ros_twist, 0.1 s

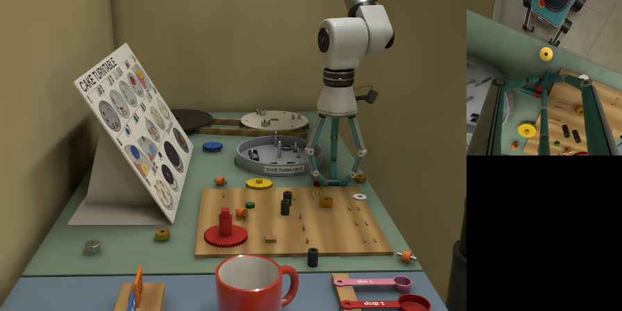R 383 128 15, -1 0 -100, 1 100 0, 26, tips 0 -20 199, 17 10 199, -17 10 200. Base. Camera 442 1190 459, 13 -93 -35, -99 -14 -1

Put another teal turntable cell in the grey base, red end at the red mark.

twist: {linear: {x: 0.000, y: 0.000, z: 0.000}, angular: {x: 0.00, y: 0.00, z: 0.00}}
gripper: {position: 0.027}
thumb: {thumb_x: 0.000, thumb_y: 0.000, thumb_z: 0.000}
index: {index_x: 0.000, index_y: 0.000, index_z: 0.000}
middle: {middle_x: 0.000, middle_y: 0.000, middle_z: 0.000}
cmd_vel: {linear: {x: 0.000, y: 0.000}, angular: {z: 0.00}}
